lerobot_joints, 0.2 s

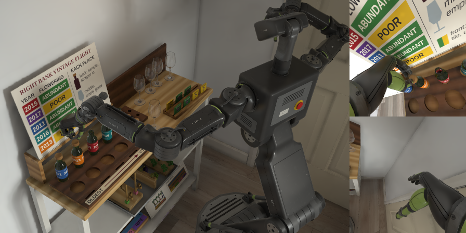R joints 104 79 -63 129 -96 104 -119, 364 -330 332, 0 0 -100, 96 -27 0, 96, tips 15 -12 123, 21 106 124, 4 106 125, -13 107 122, -28 104 102. L joints 104 100 -95 77 79 -61 9, 365 714 188, 2 2 -100, -85 -52 -2, 11, tips 15 -35 124, 24 -60 125, 6 -61 125, -10 -40 62, -21 -39 56. Torso joints 431. Base. Camera -748 1101 1256, 60 -47 -65, -59 -81 4
{"right_j1.pos": 104.1, "right_j2.pos": 78.5, "right_j3.pos": -62.8, "right_j4.pos": 129.3, "right_j5.pos": -96.0, "right_j6.pos": 104.1, "right_j7.pos": -118.7, "right_grip.pos": 100, "right_thumb_x.pos": 15.0, "right_thumb_y.pos": -12.0, "right_thumb_z.pos": 123.1, "right_index_x.pos": 21.1, "right_index_y.pos": 105.7, "right_index_z.pos": 124.2, "right_middle_x.pos": 4.0, "right_middle_y.pos": 106.3, "right_middle_z.pos": 125.3, "right_ring_x.pos": -12.5, "right_ring_y.pos": 106.7, "right_ring_z.pos": 121.6, "right_little_x.pos": -28.1, "right_little_y.pos": 104.4, "right_little_z.pos": 102.2, "left_j1.pos": 104.3, "left_j2.pos": 100.0, "left_j3.pos": -94.7, "left_j4.pos": 77.0, "left_j5.pos": 79.4, "left_j6.pos": -60.7, "left_j7.pos": 9.1, "left_grip.pos": 11, "left_thumb_x.pos": 15.2, "left_thumb_y.pos": -34.8, "left_thumb_z.pos": 124.0, "left_index_x.pos": 23.7, "left_index_y.pos": -60.4, "left_index_z.pos": 125.1, "left_middle_x.pos": 5.9, "left_middle_y.pos": -60.6, "left_middle_z.pos": 125.1, "left_ring_x.pos": -9.8, "left_ring_y.pos": -40.4, "left_ring_z.pos": 62.2, "left_little_x.pos": -21.3, "left_little_y.pos": -39.2, "left_little_z.pos": 56.2, "t1.pos": 431.3, "forward.pos": 0.0, "left.pos": 0.0, "turn_left.pos": 0.0}

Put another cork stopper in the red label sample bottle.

{"right_j1.pos": 104.0, "right_j2.pos": 78.5, "right_j3.pos": -62.8, "right_j4.pos": 129.4, "right_j5.pos": -96.0, "right_j6.pos": 104.1, "right_j7.pos": -118.7, "right_grip.pos": 100, "right_thumb_x.pos": 14.9, "right_thumb_y.pos": -12.0, "right_thumb_z.pos": 123.1, "right_index_x.pos": 21.1, "right_index_y.pos": 105.6, "right_index_z.pos": 124.2, "right_middle_x.pos": 3.9, "right_middle_y.pos": 106.3, "right_middle_z.pos": 125.3, "right_ring_x.pos": -12.6, "right_ring_y.pos": 106.7, "right_ring_z.pos": 121.6, "right_little_x.pos": -28.2, "right_little_y.pos": 104.3, "right_little_z.pos": 102.2, "left_j1.pos": 104.3, "left_j2.pos": 100.1, "left_j3.pos": -92.7, "left_j4.pos": 81.0, "left_j5.pos": 79.1, "left_j6.pos": -63.2, "left_j7.pos": 10.1, "left_grip.pos": 43, "left_thumb_x.pos": 15.2, "left_thumb_y.pos": -18.0, "left_thumb_z.pos": 124.6, "left_index_x.pos": 23.6, "left_index_y.pos": -75.6, "left_index_z.pos": 125.7, "left_middle_x.pos": 5.9, "left_middle_y.pos": -75.0, "left_middle_z.pos": 125.7, "left_ring_x.pos": -9.6, "left_ring_y.pos": -40.6, "left_ring_z.pos": 65.3, "left_little_x.pos": -21.1, "left_little_y.pos": -38.9, "left_little_z.pos": 58.5, "t1.pos": 431.4, "forward.pos": -0.2, "left.pos": 0.0, "turn_left.pos": 0.0}
